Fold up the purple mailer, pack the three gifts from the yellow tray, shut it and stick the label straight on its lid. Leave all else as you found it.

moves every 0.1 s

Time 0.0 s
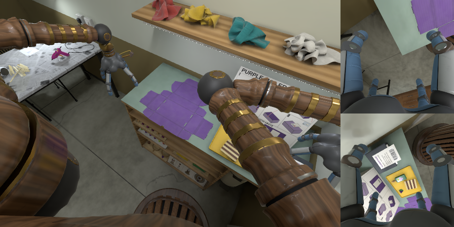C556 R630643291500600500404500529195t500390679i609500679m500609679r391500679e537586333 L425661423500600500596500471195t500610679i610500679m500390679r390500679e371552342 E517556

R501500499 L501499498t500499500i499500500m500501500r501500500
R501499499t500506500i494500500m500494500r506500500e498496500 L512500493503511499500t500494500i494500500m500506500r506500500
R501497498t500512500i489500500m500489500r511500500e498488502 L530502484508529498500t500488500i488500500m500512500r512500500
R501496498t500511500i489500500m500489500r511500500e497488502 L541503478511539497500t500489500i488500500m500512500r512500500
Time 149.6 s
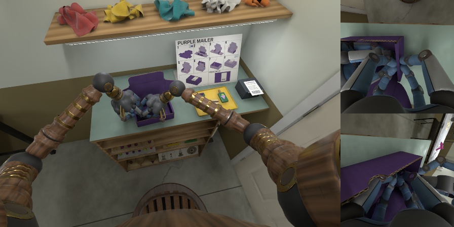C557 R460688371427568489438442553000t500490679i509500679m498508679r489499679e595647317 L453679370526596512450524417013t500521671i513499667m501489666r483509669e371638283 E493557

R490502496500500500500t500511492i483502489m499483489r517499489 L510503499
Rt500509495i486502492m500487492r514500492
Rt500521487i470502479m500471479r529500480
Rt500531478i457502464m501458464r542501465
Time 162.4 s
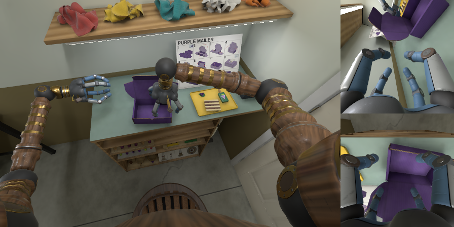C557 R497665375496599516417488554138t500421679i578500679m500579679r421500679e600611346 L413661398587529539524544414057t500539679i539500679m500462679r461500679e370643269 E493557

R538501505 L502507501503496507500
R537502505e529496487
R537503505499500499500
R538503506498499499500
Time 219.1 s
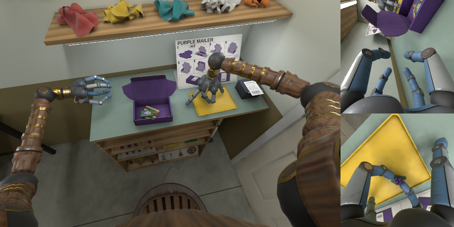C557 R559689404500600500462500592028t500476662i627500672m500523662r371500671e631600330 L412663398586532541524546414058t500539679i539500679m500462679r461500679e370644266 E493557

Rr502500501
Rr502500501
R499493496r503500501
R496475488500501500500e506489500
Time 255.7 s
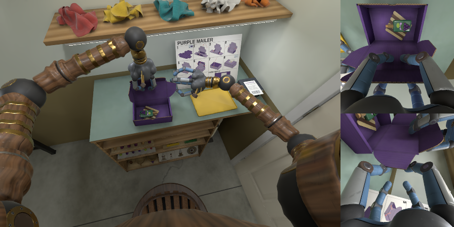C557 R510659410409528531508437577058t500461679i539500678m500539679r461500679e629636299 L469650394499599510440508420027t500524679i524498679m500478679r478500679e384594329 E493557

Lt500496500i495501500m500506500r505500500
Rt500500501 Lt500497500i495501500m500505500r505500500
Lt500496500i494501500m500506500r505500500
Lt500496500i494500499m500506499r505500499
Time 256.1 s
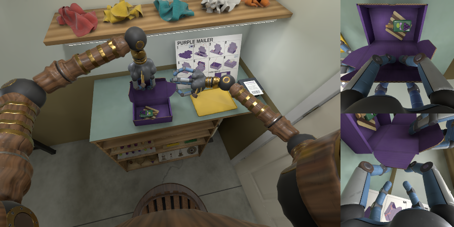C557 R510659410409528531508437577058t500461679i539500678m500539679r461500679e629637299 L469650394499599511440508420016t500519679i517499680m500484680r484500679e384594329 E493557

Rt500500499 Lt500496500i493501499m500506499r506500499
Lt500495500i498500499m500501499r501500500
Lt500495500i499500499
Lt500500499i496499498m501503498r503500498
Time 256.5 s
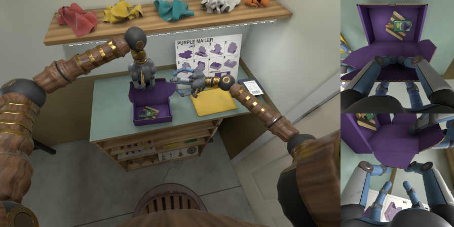C557 R510659410409528531508437577058t500461678i539500678m500539679r461500679e629636299 L469650394499599510440508420009t500514679i515500679m499486679r485500679e384594329 E493557

Lt500491493i481499489m501520489r519501489
Lt500480486i467499477m501535476r533501477
Lt500474482i460499468m501541467r540500468
Li461497468
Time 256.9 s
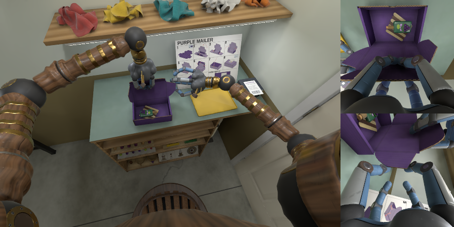C557 R510659410409528531508437577058t500461678i539500678m500539679r461500679e629636299 L469650394499599510440507420003t500512677i511502678m499490678r489500678e384594329 E493557

Li462497469
hold
Lm501538469
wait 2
R498499499 L498499498t500479485i465496473m502535472r535500472
R498499499501499500500 L497501498t500480487i467496476m502533475r533500475
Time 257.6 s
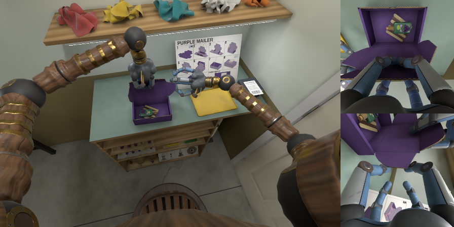C557 R510659410409528531507437577058t500461678i539500678m500539679r461500679e629637299 L469650393499599510440507420002t500512677i511502678m499490678r489500678e384594329 E493557

R498498500 L497505498500499500500t500482488i469496478m502532477r531500477
R498498500501500500500 L498508498i471496479m502530478r530500478
R498499500501500500500 L499509498t500483489i472496480m502530479r529500479e502501501
R498500498501499501500t500500501 L499509499500500501500i471499479m501529479
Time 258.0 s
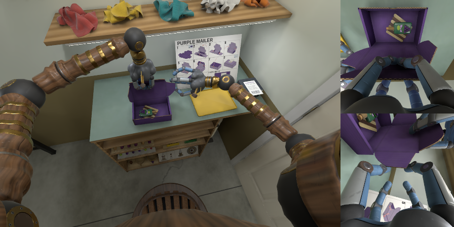C557 R510659411409527531507436576058t500461678i539500678m500539679r461500679e628637300 L469651394499599510441508420002t500512677i510502678m499490678r489499678e383594329 E493557

R502499489501496501500 Lt500484489i472499480r528501480
R504498479500491500500 Lt500484490m501529480
R498498475500482500500e496496513 Lm501528480r528501481
R488498477500474501500e486491532 L498508498i473498481
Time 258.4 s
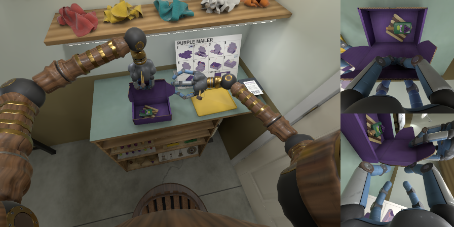C557 R510659402404526513493435576057t500461679i537504678m500539679r461500679e628638300 L469651394498599510440507420002t500512677i510502678m499490678r489500678e383594330 E493557

R480499481500473502500i501496501e479489542 L498508499r527500481
R475499485500477502500i502495502
R471499490502485501500i504495502
R469499494504493500500t500504500i502497502m500497500r503500500
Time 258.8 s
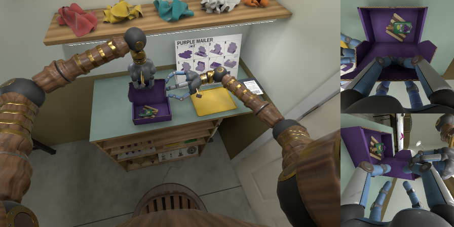C557 R499658396404523485473434570057t500461679i535499678m500538679r461500679e619634314 L469651394498599510440507420002t500512677i510502678m499490678r489500678e383593329 E493557

R472499495504498500500t500506500i498500502m500495500r505500500
R477499496t500506500i497502501m500495500e492500507
R484500498501501500500t500506500i495502500m500495500r505500500
R490500499t500506500i494501500m500495500r505500500
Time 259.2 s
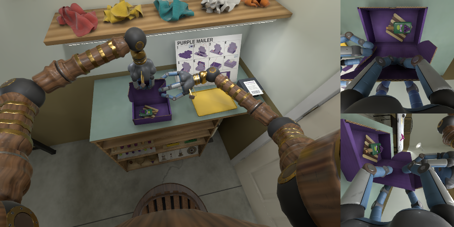C557 R491658395404523485473431568044t500469679i533499679m500533679r467500679e615635317 L469651394498599511440508420002t500512677i510502678m499490678r489499678e384593329 E493557

R495499500t500506500i500501500m500495500r505500500
R497499500t500506500i501501500m500494500r505500500
R498500501t500506500m500494500r505500500
Rt500501499m500499500r505500500
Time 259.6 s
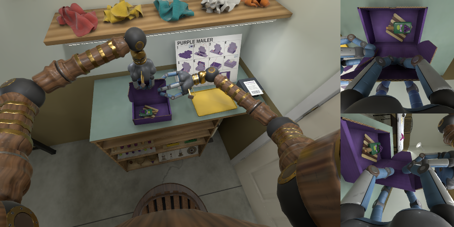C557 R490658395404523485473432568033t500475680i532500679m500527680r473500679e615635318 L469651394498599511440508420002t500512677i510502678m499490678r489499678e383593329 E493557

Rr505500500
R499499500m500501499r505500500
Rr506500500
Rt500509496i489500495m500488495r510500494
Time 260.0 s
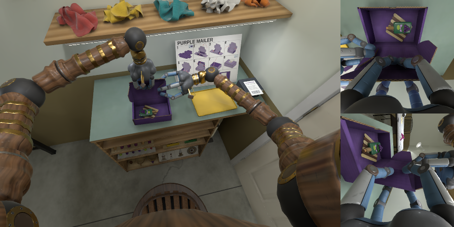C557 R490658395404523485473432568035t500473679i533500679m500528679r477501680e615635318 L469651394498599511440508420002t500512677i510502678m499490678r489499678e384593329 E493557

Rt500516492i478500490m500478489r519499488
R499499500t500516492i479500490m500479490r519499488
Rt500513493i479499489m502483491r518497489
Rt500511494i478496487m504486492r517497490
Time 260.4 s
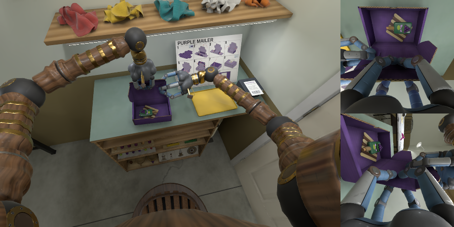C557 R490658396404524486473432568011t500485674i515499671m498515673r486502674e614635318 L469651394499599510440508420002t500512677i511502678m499490678r489499678e384593329 E493557

Rt500509495i488500493m504486492r516497490
Rt500509495i493503496m504485491r517496490
Ri495505497 L498507499t500488493i479499487m501521487r521500487
Rr517495490 L498503498500501500500t500496498i493499496m500508496r507500496
Rr516494489 L498498496t500501500i501500500m500499500r499500500
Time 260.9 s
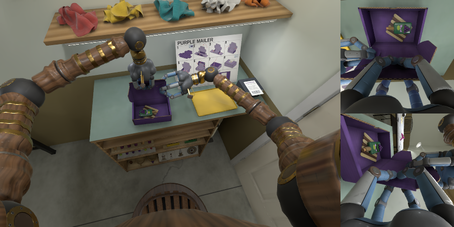C557 R490658395404523485473432568010t500485674i514498671m498515674r487502674e614635318 L469651393499599510439508421004t500512677i511502678m499489679r488499678e384593329 E493557

Ri494506496 L498498497t500501500i501500500
Ri493507496r516493489 Lt500502499i501500499m500499499r499501499
Rt499508495 Lt500502499i501500499m500499499r499501499
Rt499508495i493508496m503486491 Lt500506500i507500499m500494499r494501499
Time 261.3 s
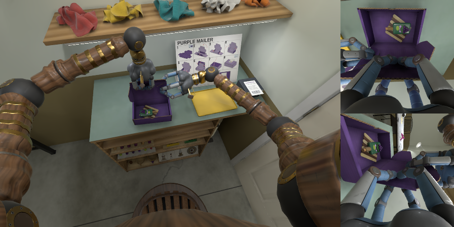C557 R490658395404523485473432568010t500485674i514498670m498514674r487502674e615635317 L469650393499599510440507421010t500515676i514501678m499485679r485499678e383593328 E493557

Rt499506496i496508498m503489493r513492492 Lt500513501i515499500m501486499r486501500
Rt499503498i501509500m503494496r508491495 Lt500517502i519499501m501481500r478501500
Rt499503498 Lt500515502i516499502m501484501r482501501
Rt499503498i500510500 L500497497502500501500t500508501r491500501
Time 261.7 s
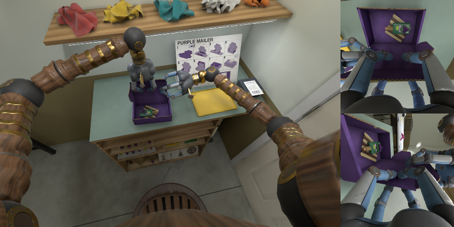C557 R490658395404523485473432568011t500484675i516500672m498514674r486501674e615635317 L469650392499599510440507421046t500533679i532500679m500467678r465500678e383593328 E493557

Rt499504498i498508499r508491494 L500484493514500502500r498500501
L501470487525500503500
L502464480523501503500
Rt499504498i496506498m504494497 L503466477515501502500e492486498
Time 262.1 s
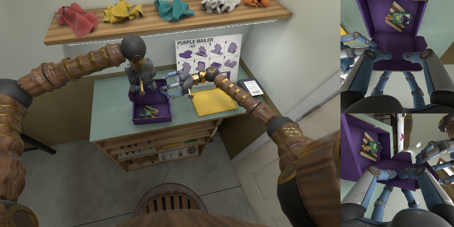C557 R491658395404523485473432568011t500484675i516501672m497514673r486500674e615635318 L469637387495592539438528426050t500535679i534500679m500465679r465500679e377590325 E493557

Rt499504498m505495497 L503468478510500502500e494484501
Rt499504498r508491495 L500473480508500500500e494489498
Rt498504498i496506497 L485488485503502494500e474507477
Rt498504498 L469504489497505487500e456525453
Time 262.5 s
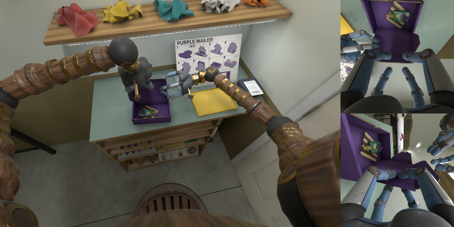C557 R490658395404523485473432568011t500484675i516501672m497514674r486500674e614635317 L465629380501588547439537430050t500535679i535500679m500465679r465500679e370587321 E493557

Rt498504498 L460512491495506482500e451534437
Rt498504498m506495497 L458513492495506481500
Rt498504498i495505497r509491495 L459512492495507481500
Rt498504498r508491495 L458513492494508480500
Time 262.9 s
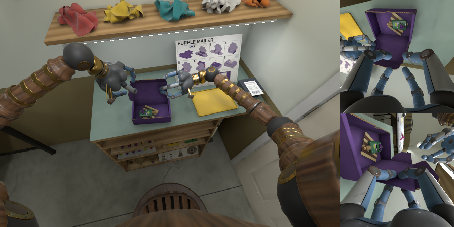C557 R491658395404524486473432568011t500483675i516501672m497514673r486500674e615635318 L450635377530587538444548433050t500535679i535500679m500465679r465500679e352602293 E493557

Rt498504498 L455515492494508479500
Rt498504497 L455519492495507478500
Rt498504497 L458526492495507478500
Rt498504497 L471535494495506482500e510532467
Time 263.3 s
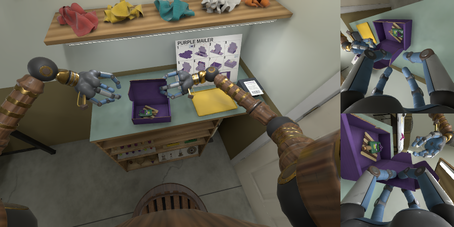C557 R491658396404524486473432568011t500483674i516501672m497514673r486500674e615635318 L432644374560575527454560434050t500535679i535500679m500465679r465500679e349619265 E493557

Rt498504498i494505496m507496498 L494544498497503491500e513526485
Rt498504498r508491495 L512540500499501498500e513520498
Rt498504498i494504496 L520521501
Rt498506497i491504495m507493496r510491494 L521504502
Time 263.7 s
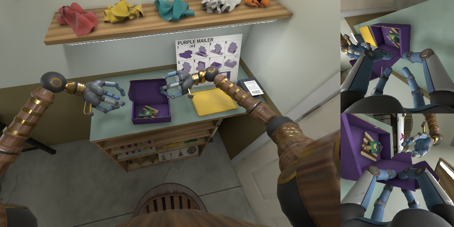C557 R490658395404523485473432568011t500483675i516501672m497514674r486500674e615635318 L436657374565572524456561434050t500535679i535500679m500465679r465500679e354629261 E493557

Rt498504498i494504496m507496498r508491496 L521499501
R501500495505500500500t498504498 L520500498
R502501489514500502500t498504498 L518503491
R503503484520500503500t497506497i491504494m507493496r510491494e504516476 L514505486
